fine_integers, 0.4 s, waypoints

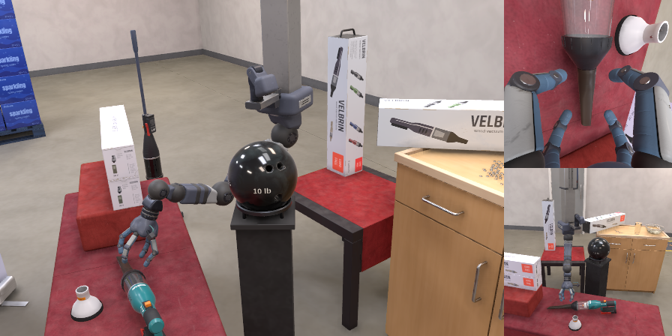R 606 -288 91, 44 -22 -87, 9 -96 28, 88, tips 0 -52 146, 52 0 146, 0 52 147, -51 0 146. Base. Camera 1532 790 966, -78 -49 -39, -51 86 -6
60581,-28817,9051,28043,2207,6319,8814,0,-5217,14614,5190,-15,14635,-34,5197,14666,-5138,-8,14634,0,0,0

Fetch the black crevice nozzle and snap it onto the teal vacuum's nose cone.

59179,-28076,14792,27975,2132,6236,8871,0,-5247,14615,5246,-34,14630,-45,5193,14675,-5145,-8,14626,1,-4,0
